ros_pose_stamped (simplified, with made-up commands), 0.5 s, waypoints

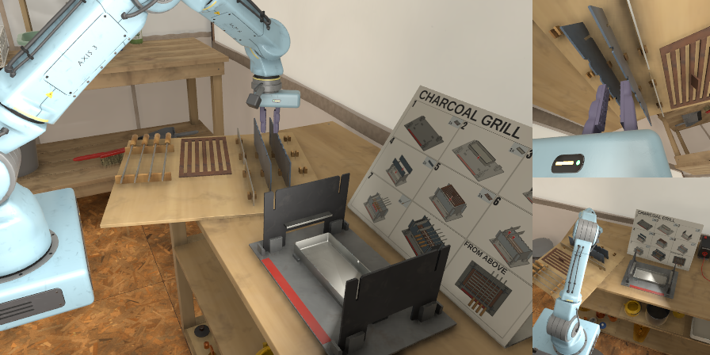R 623 108 142, -3 -5 -100, -86 51 0, 18. Base. Camera 209 -739 510, 39 79 -47, 90 -44 1
pose: {position: {x: 0.6225, y: 0.1080, z: 0.1417}, orientation: {x: 0.497, y: -0.867, z: 0.015, w: 0.027}}
gripper: {position: 0.0180}
base: {forward: 0.0000, left: 0.0000, turn_left: 0.000}

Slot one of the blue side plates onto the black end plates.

pose: {position: {x: 0.6335, y: 0.1672, z: 0.1237}, orientation: {x: 0.591, y: -0.806, z: 0.000, w: -0.001}}
base: {forward: 0.0003, left: 0.0000, turn_left: 0.000}
